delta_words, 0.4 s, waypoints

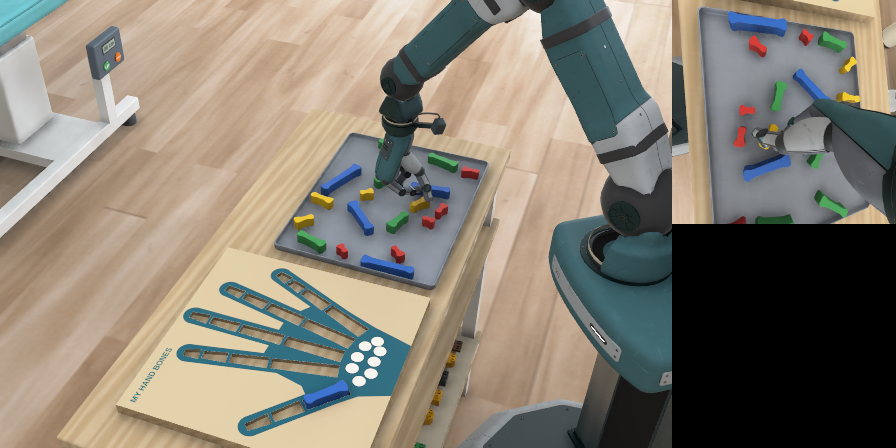R 148 962 1274, 56 80 22, -74 60 -30, 0, tips 55 42 118, 21 45 119, 5 41 64. Base. Camera 1001, 0 64 77, 100 0 0

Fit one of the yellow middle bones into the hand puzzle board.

R left 1 down 8 tipaway 0t500499500i501499500m500499500 B500500500
